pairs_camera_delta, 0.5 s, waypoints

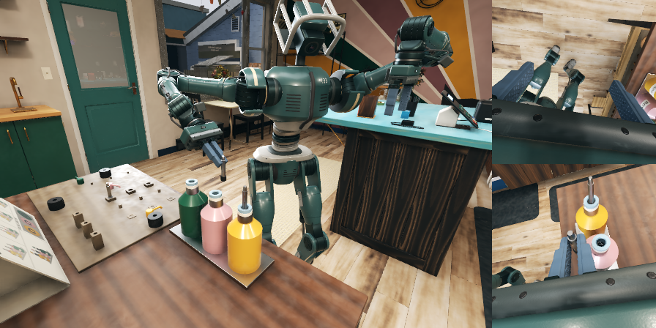R -71 -8 668, 59 77 -23, -65 28 -71, 11. L 450 -165 716, -1 92 38, -73 25 -63, 110. Base. Camera 1307, 2 -92 -38

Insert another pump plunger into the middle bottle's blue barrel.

R: position x=-16 y=+21 z=-33 rotation rx=+0.1 ry=+0.0 rz=+0.0 grip=-11 | base forward=+0 left=+0 turn_left=+0.0
